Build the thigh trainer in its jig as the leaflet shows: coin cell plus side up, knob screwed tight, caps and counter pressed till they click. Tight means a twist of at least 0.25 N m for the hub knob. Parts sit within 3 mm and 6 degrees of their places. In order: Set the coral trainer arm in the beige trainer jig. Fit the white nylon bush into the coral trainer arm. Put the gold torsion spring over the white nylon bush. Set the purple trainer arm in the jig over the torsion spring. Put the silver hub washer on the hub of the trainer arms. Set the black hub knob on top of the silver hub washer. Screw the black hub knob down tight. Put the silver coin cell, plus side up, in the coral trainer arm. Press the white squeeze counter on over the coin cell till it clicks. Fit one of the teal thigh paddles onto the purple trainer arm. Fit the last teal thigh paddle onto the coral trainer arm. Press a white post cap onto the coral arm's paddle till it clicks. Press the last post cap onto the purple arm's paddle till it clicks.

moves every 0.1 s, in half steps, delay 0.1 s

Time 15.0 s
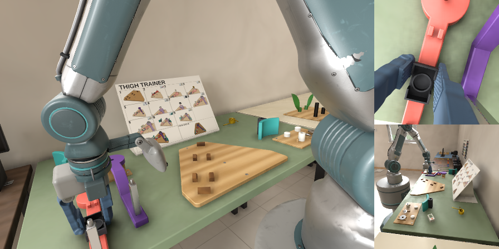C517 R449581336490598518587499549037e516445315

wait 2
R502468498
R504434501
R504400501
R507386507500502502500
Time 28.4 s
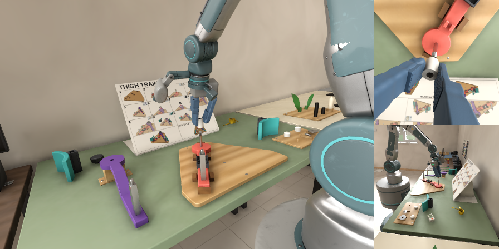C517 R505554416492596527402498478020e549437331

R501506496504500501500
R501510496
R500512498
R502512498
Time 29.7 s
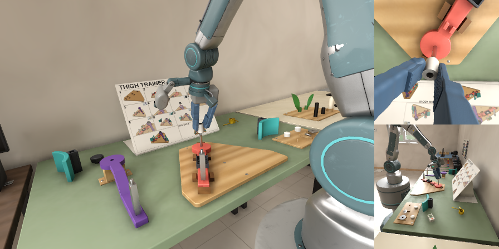C517 R505559416492595529402498478020e548438333

R502512498
R502512498
R502508498
hold
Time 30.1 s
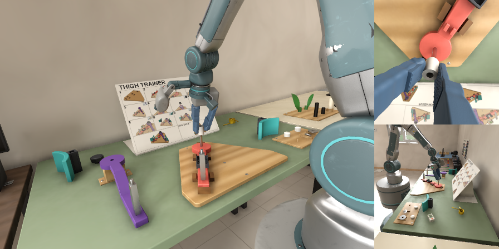C517 R505561416492595529402498478020e547438334

R503504496
R501518496
R501534496
R500552498
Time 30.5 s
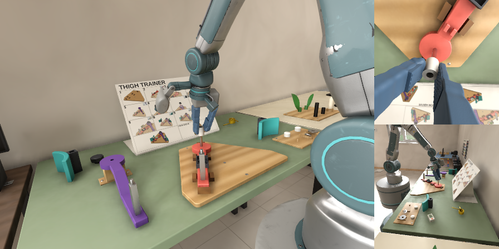C517 R505562416492595530402499478020e547439335

R500568498
R500564500498500502500
R502526498
R503506496
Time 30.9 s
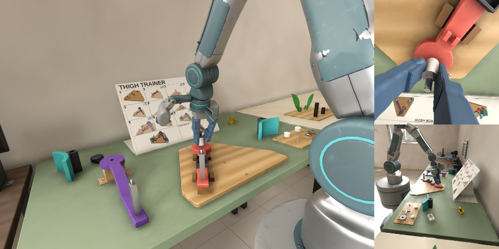C517 R505573416492595529402498478020e543441341

hold
hold
hold
R500498498500500500514
hold
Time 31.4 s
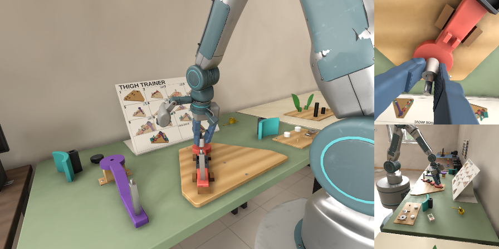C517 R505573416492595529402498478020e543441342

hold
hold
hold
R500496498
R498492498
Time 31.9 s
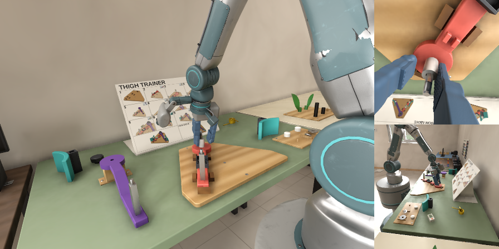C517 R505573416492595529402498478034e543441342

R496472497
R498450498
R500430498
R502422500
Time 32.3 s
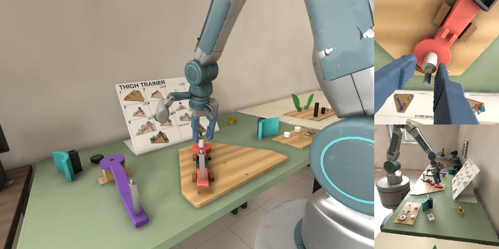C517 R505568416492595529402498478034e544440338

R502430500
R502450498
R500472498
hold
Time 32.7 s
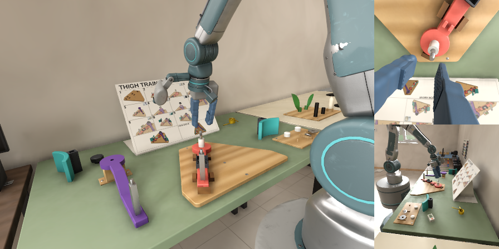C517 R505555416492595529402498478034e549437331

hold
hold
B498504500
B494515500
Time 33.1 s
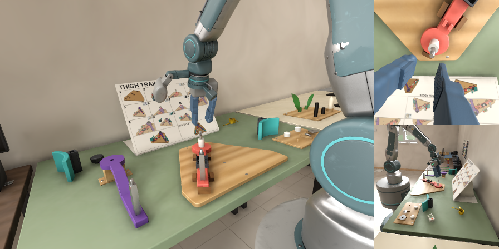C517 R505554416492595529402498478034e549437330

B490526500
B488530500
R498498498 B491522500
hold
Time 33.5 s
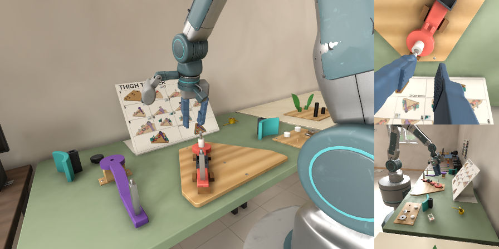C517 R496554409492595529402498478034e542437324

hold
hold
hold
hold
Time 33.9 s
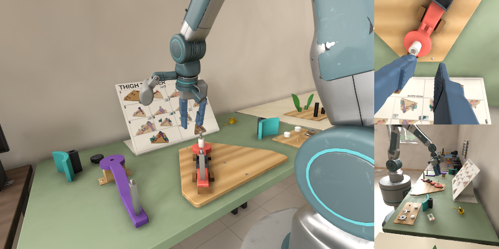C517 R495554409492595529402498478034e540437323

hold
hold
R508472510503492496500
R520448524504482493517
R542442555507464485500
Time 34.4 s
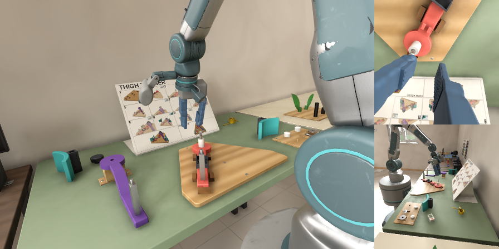C517 R496552409492595529403499476034e540437322

R561454581511446478500
R571468597512434470500
R574478602513430466500
R575486604511430463500
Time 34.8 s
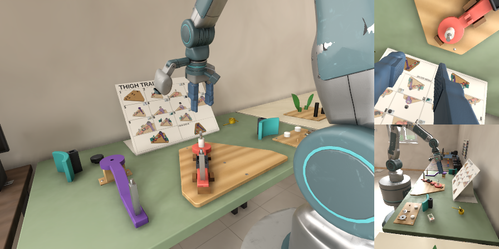C517 R506542425494594533419515444051e542437325

R578492603507428463500
R578496603506426460500
R576500603506426460500
R576502603502426460500
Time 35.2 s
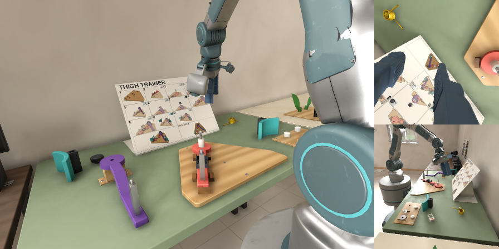C517 R522541447500593537464534413051e543442339

R576504603500424459500
R576510603498422459500
R576516603498422459500
R574522600496424458500
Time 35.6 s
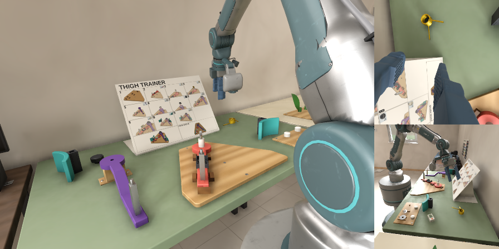C517 R537542468505593537526535410051e545450355

R572530600494424460500
R567544595491426462500
R564558588490430466500
R551578571493442472500
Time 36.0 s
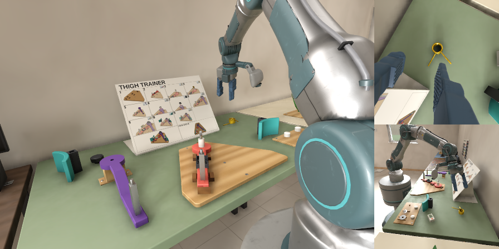C517 R552548489510593536577516438051e549464374

R538590554496458479500
R520582531498476487500
R508562512
R500532500502498498500
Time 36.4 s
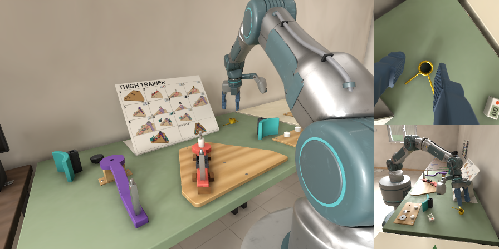C517 R561566501512593534594500466051e552480387

hold
R496498497
R498498498
hold
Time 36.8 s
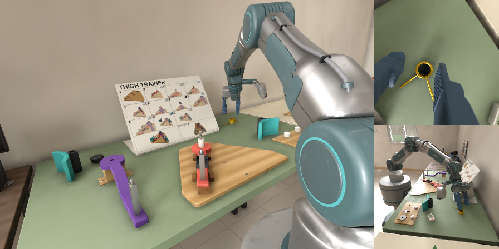C517 R561570502512593535594500467051e552482388

hold
hold
R496496497
hold
hold
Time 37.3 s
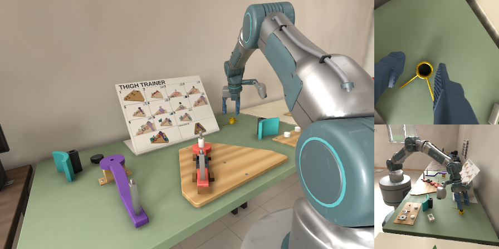C517 R560570502512593535594500467051e552482388

hold
R501512496500504500492
R501526494500506500500
R501538496
R498536498
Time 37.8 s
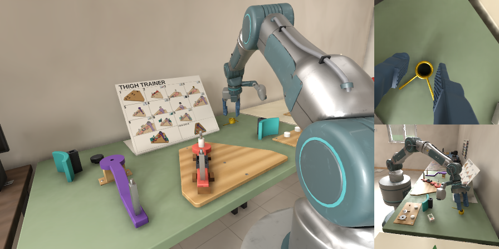C517 R561573501513593535594500465043e552483388

R499530496
R498520498
R498508498
R496502499
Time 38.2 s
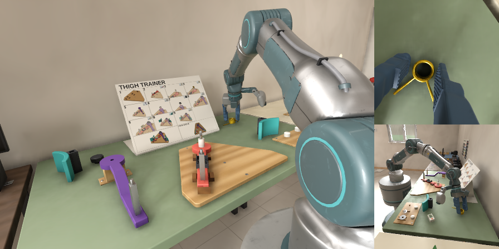C517 R561580501513593535594500465043e552485390

hold
hold
R498498498
R498498498500502500460
R498496498500502500460
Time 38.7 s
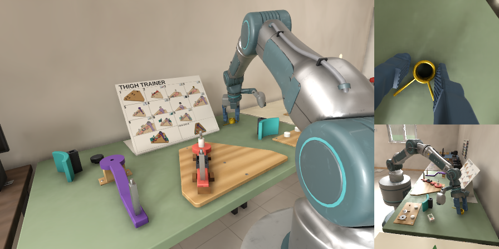C517 R560581502513593535594500465043e552486390

R498496498500500500460
hold
R500498498500500500490
R500498498500500500490
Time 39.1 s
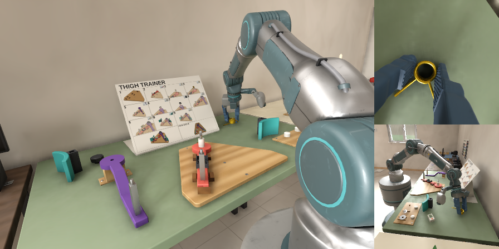C517 R560581502513593535593500464034e552486390

R499498496500500500490
hold
R498498498
hold
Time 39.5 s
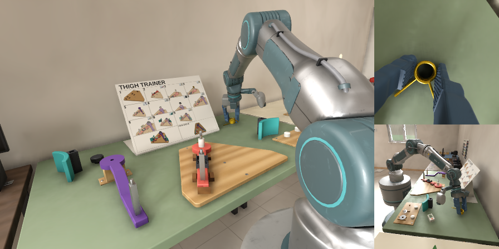C517 R560581501513593535593500464034e552486390

hold
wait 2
R499466496502504500500
R496434491503512505500
R485408475507538518500
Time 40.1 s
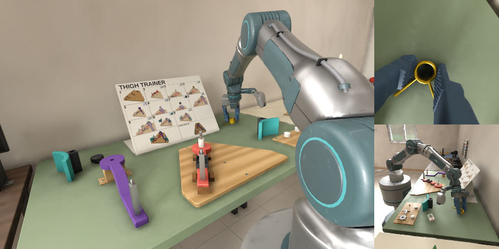C517 R560579501514593534593500463034e552485390

R476408458508564530500
R469422451511580537500
R467444449511588539500
R468462447508590540500
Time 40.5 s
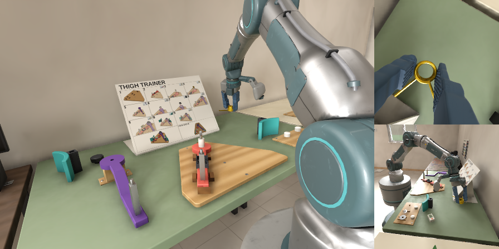C517 R556562495511593536569519430034e551472381

R468468447508590540500
R468472445508590542500
R468476447508590542500
R468480445506590542500
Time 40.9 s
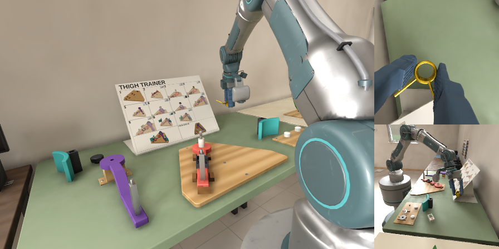C517 R550555484508593536504536407034e549462371

R468484447504590542500
R468486447504590544500
R468488447502590543500
R468488445502590543500
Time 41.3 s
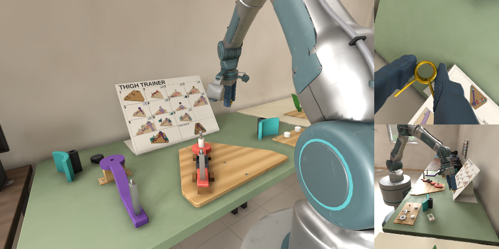C517 R543552473504593536437530429034e548454362

R468490445500588541500
R468490447500588541500
R468492447500590543500
R468494445498590542500
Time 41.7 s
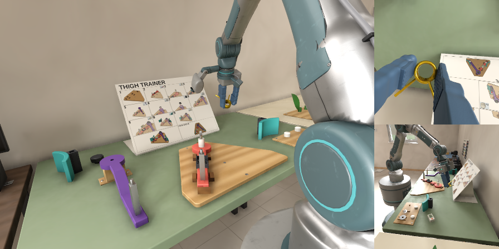C517 R537550462499593536401505484034e547448353

R468496445496590542500
R468496445494590542500
R468496447494590542500
R468496445492590543500
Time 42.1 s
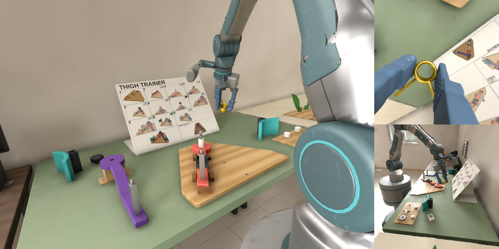C517 R530550451495593536416477548034e546444345

R468498445492590543500
R468498445490590541500
R466500444488590540500
R468502445486590542500
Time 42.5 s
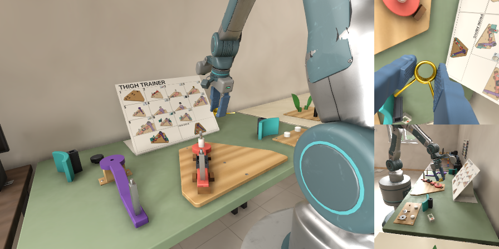C517 R523550439490593535473463589034e546441336

R468504445484590542500
R466508444482588539500
R466510444482588539500
R470520447482584537500
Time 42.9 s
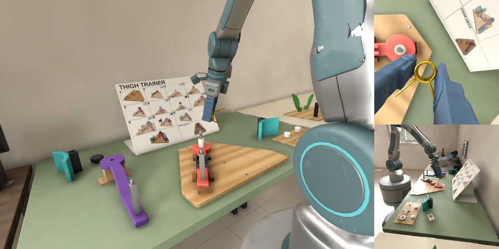C517 R517551428485593533543476587034e546438330

R473532452481576533500
R481546470488548522500
R494548487494518509500
R501532496
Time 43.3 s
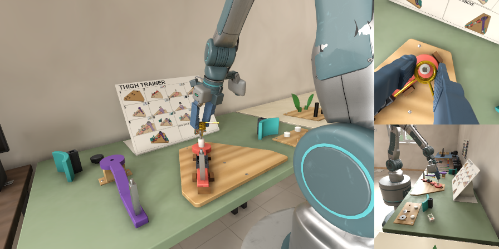C517 R511558419481593532584499555034e545438328

R502508498500500500500
hold
hold
R498502500
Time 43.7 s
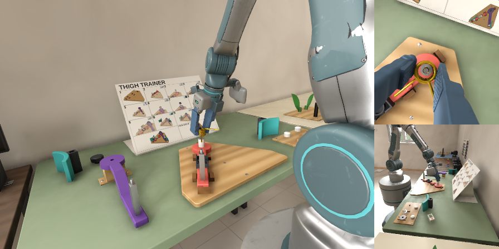C517 R511563418480593531584500554034e544439330

R496508499498498502500
R498510498
R500508498
R500508498
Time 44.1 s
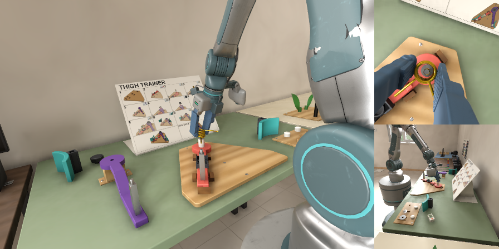C517 R511564418480593530584501554034e543439332

R500508498
R500506498
R500506498
R500508498
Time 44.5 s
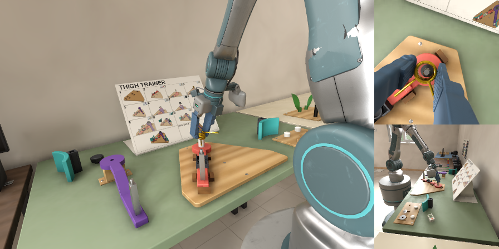C517 R511566418479593530584501554034e543440333

hold
hold
R502502498498500498500
R502496498496502497500
hold
